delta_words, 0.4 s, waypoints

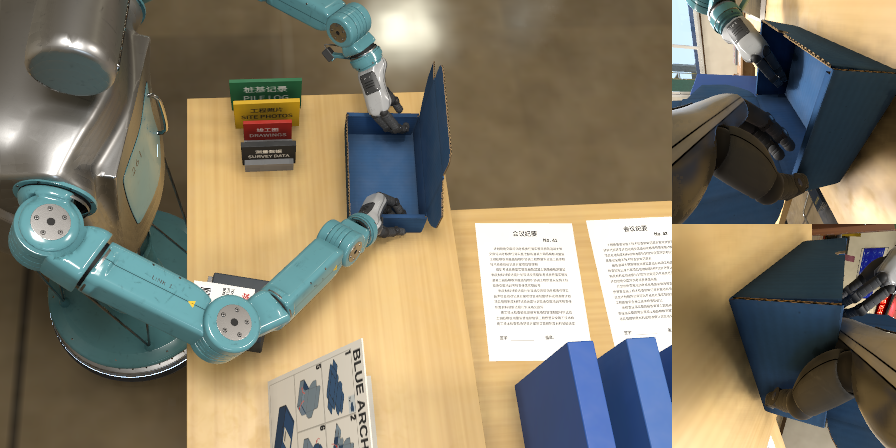R 218 1430 647, 71 71 0, 2 -2 100, 3, tips 13 34 125, 20 52 125, 5 53 125. L 217 1374 865, 63 77 0, -3 2 100, 29, tips 15 -25 124, 22 -69 125, 4 -70 126. Base. Camera 1453, 6 91 41, 100 -6 0

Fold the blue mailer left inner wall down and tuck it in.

R left 21 down 1 near 4 cw 1 tipleft 4 close 3t507537482i500479489m500490495 L left 58 up 64 away 16 tipleft 21 open 1t500501500i500501500m500500500 B500500500
